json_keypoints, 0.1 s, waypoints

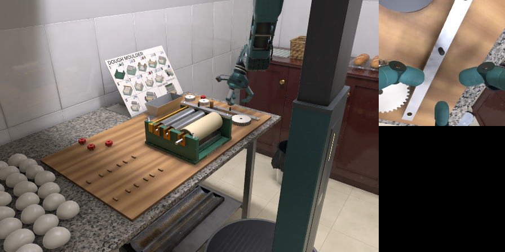R 329 -309 71, 8 -14 -99, -13 -98 13, 45, tips 0 -31 136, 27 15 136, -27 15 136. Base. Camera -318 969 644, 53 -72 -44, -81 -58 -1
{"arm": {"points": [319.3, -292.0, 189.3, 332.9, -276.6, 66.6, 324.2, -340.9, 75.1], "thumb": [0.0, -31.4, 136.4], "index": [26.7, 15.4, 135.9], "middle": [-26.6, 15.4, 136.1]}, "base": [0.0, 0.0, 0.000]}

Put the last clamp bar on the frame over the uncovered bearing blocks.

{"arm": {"points": [319.5, -291.7, 170.3, 332.7, -276.1, 47.5, 324.3, -340.6, 56.0], "index": [27.2, 14.9, 135.9], "middle": [-26.9, 15.5, 136.0]}, "base": [0.1, 0.0, 0.000]}
